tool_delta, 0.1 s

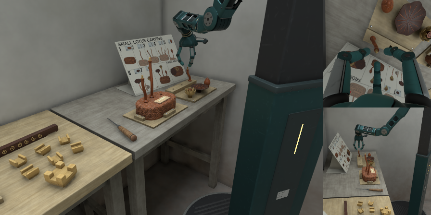R 141 303 1246, 0 100 0, -67 0 -74, 39, tips 0 -28 153, 24 14 153, -24 14 153. Base. Camera 443, -1 42 91, 100 1 0

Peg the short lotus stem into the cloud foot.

R500501505500500500498t500503500i498498500m502499500 B500500500
